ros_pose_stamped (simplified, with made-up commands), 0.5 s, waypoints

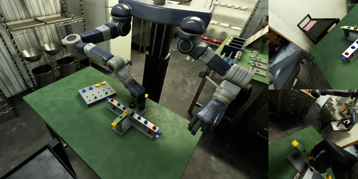R 348 71 967, 0 4 -100, -9 99 4, 8, tips 14 33 124, 23 55 125, 5 58 126, -10 43 56, -22 42 51. L 442 378 1059, 0 -1 -100, -94 35 -1, 37, tips 15 -21 125, 23 -72 125, 6 -73 125, -10 -40 66, -21 -39 60. Base. Camera 881 301 1527, -69 -33 -64, -48 88 6
right_pose: {position: {x: 0.3480, y: 0.0713, z: 0.9674}, orientation: {x: 0.047, y: -0.999, z: -0.021, w: 0.000}}
right_gripper: {position: 0.0081}
right_thumb: {thumb_x: 0.0139, thumb_y: 0.0333, thumb_z: 0.1241}
right_index: {index_x: 0.0235, index_y: 0.0551, index_z: 0.1252}
right_middle: {middle_x: 0.0051, middle_y: 0.0577, middle_z: 0.1256}
right_ring: {ring_x: -0.0104, ring_y: 0.0425, ring_z: 0.0560}
right_little: {little_x: -0.0219, little_y: 0.0416, little_z: 0.0510}
left_pose: {position: {x: 0.4419, y: 0.3775, z: 1.0586}, orientation: {x: 0.571, y: -0.821, z: 0.004, w: 0.000}}
left_gripper: {position: 0.0368}
left_thumb: {thumb_x: 0.0148, thumb_y: -0.0209, thumb_z: 0.1245}
left_index: {index_x: 0.0234, index_y: -0.0724, index_z: 0.1249}
left_middle: {middle_x: 0.0058, middle_y: -0.0729, middle_z: 0.1251}
left_ring: {ring_x: -0.0099, ring_y: -0.0401, ring_z: 0.0657}
left_little: {little_x: -0.0215, little_y: -0.0387, little_z: 0.0595}
base: {forward: 0.0000, left: 0.0000, turn_left: 0.000}

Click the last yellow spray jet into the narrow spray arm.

right_pose: {position: {x: 0.3488, y: 0.0705, z: 0.9794}, orientation: {x: 0.047, y: -0.999, z: -0.022, w: 0.001}}
right_gripper: {position: 0.0248}
right_thumb: {thumb_x: 0.0149, thumb_y: 0.0265, thumb_z: 0.1241}
right_index: {index_x: 0.0234, index_y: 0.0670, index_z: 0.1252}
right_middle: {middle_x: 0.0061, middle_y: 0.0668, middle_z: 0.1256}
right_ring: {ring_x: -0.0104, ring_y: 0.0405, ring_z: 0.0638}
right_little: {little_x: -0.0209, little_y: 0.0390, little_z: 0.0579}
left_pose: {position: {x: 0.4421, y: 0.3776, z: 1.0584}, orientation: {x: 0.571, y: -0.821, z: 0.004, w: 0.000}}
left_thumb: {thumb_x: 0.0148, thumb_y: -0.0203, thumb_z: 0.1245}
left_middle: {middle_x: 0.0057, middle_y: -0.0730, middle_z: 0.1251}
left_ring: {ring_x: -0.0099, ring_y: -0.0400, ring_z: 0.0654}
left_little: {little_x: -0.0212, little_y: -0.0387, little_z: 0.0595}
base: {forward: -0.0001, left: 0.0000, turn_left: 0.000}
